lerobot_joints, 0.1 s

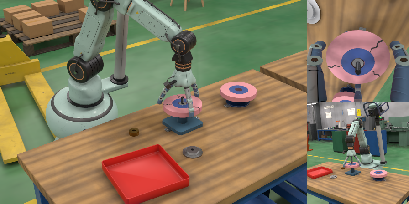R joints -23 10 98 -5 62 -137, 418 175 942, 0 0 -100, -95 30 0, 142, tips 0 -89 143, 77 45 143, -77 45 143. Torso joints 144. Base. Camera 1614 -777 1786, -72 49 -48, 57 82 -2
{"j1.pos": -23.4, "j2.pos": 9.9, "j3.pos": 98.3, "j4.pos": -5.3, "j5.pos": 61.5, "j6.pos": -137.1, "grip.pos": 100, "thumb_x.pos": 0.0, "thumb_y.pos": -89.0, "thumb_z.pos": 142.8, "index_x.pos": 76.9, "index_y.pos": 44.5, "index_z.pos": 143.1, "middle_x.pos": -76.8, "middle_y.pos": 44.5, "middle_z.pos": 142.7, "t1.pos": 144.1, "forward.pos": 0.0, "left.pos": 0.0, "turn_left.pos": 0.0}

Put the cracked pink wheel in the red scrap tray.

{"j1.pos": -23.4, "j2.pos": 10.0, "j3.pos": 98.3, "j4.pos": -5.3, "j5.pos": 61.3, "j6.pos": -137.1, "grip.pos": 99, "thumb_x.pos": 0.0, "thumb_y.pos": -83.5, "thumb_z.pos": 144.7, "index_x.pos": 67.2, "index_y.pos": 38.9, "index_z.pos": 147.6, "middle_x.pos": -67.7, "middle_y.pos": 38.9, "middle_z.pos": 147.2, "t1.pos": 144.1, "forward.pos": -0.1, "left.pos": 0.1, "turn_left.pos": 0.0}
